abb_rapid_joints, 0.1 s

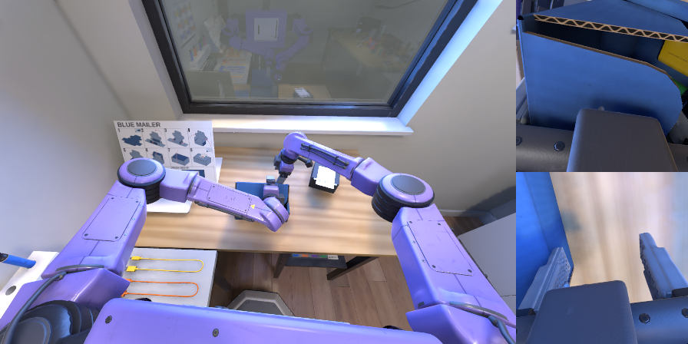R joints 84 14 80 58 -60 -78 -30, 625 -43 79, 6 21 -98, 100 5 7, 75. L joints 85 17 70 110 -122 -103 52, 513 -6 117, 79 3 -61, -61 -3 -79, 94. Torso joints 775. Base. Head 5 50. Camera 126 7 687, 64 6 -76, 9 -100 0
T_ROB_R: MoveAbsJ [84.1,14.4,79.9,57.6,-59.6,-78.3,-29.7], vmax, fine, tool0;
T_ROB_R: g_MoveTo 75.0;
T_ROB_L: MoveAbsJ [84.7,17.0,70.1,110.2,-122.4,-103.2,51.7], vmax, fine, tool0;
T_ROB_L: g_MoveTo 93.7;
Set_torso [775.4];
Set_base [0.0,0.0,0.0];
Set_head [5.0,49.9];

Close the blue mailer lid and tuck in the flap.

T_ROB_R: MoveAbsJ [84.3,14.6,79.9,58.1,-59.5,-78.4,-29.4], vmax, fine, tool0;
T_ROB_R: g_MoveTo 75.4;
T_ROB_L: MoveAbsJ [86.7,17.9,72.3,116.6,-116.0,-110.5,55.9], vmax, fine, tool0;
T_ROB_L: g_MoveTo 93.6;
Set_torso [773.7];
Set_base [-0.1,0.0,0.0];
Set_head [5.0,50.0];
